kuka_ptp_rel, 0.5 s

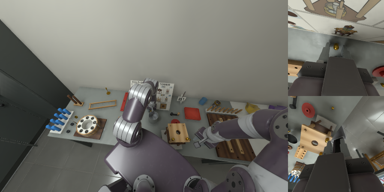R joints -13 18 9 141 2 12 24, 300 -130 317, 1 1 -100, -23 -97 -1, 28. L joints 15 63 45 60 0 11 17, 415 287 23, 0 0 -100, 53 -85 0, 39. Torso joints 875. Base. Head 39 54. Camera -1 47 961, 45 36 -81, 63 -78 0

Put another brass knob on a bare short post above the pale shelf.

R: PTP_REL {A1 27.31, A2 0.13, A3 -0.38, A4 -2.99, A5 0.02, A6 3.77, A7 -26.52}
R: GRIP(38.2)
L: PTP_REL {A1 -0.08, A2 -7.37, A3 1.69, A4 5.41, A5 -0.26, A6 0.20, A7 0.34}
L: GRIP(0.0)
